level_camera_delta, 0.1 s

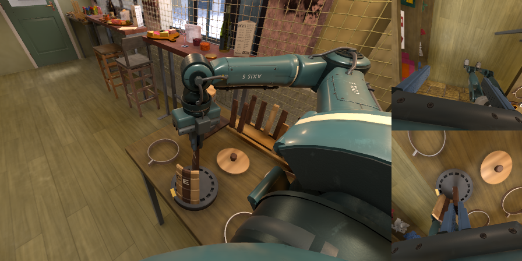R 3 354 344, 1 100 0, 91 -1 42, 7. L -534 128 -114, 0 100 0, 73 0 68, 110. Base. Head -43 41. Camera 1425, 0 66 75, 100 0 0

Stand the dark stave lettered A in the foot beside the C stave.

R460509483500501501493 L500500500500500500500 B500500500 E501500
